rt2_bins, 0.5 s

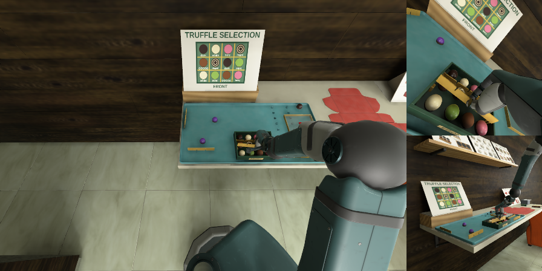R 425 410 60, 2 4 -100, 69 72 4, 0, tips 16 41 123, 17 53 125, 7 44 63. Base. Head 55 58. Camera -20 230 797, 30 43 -85, 82 -57 0

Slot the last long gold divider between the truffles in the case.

0 128 128 146 128 128 128 255 127 127 128 128 128 128 128 128 128 128 128 128 128 128
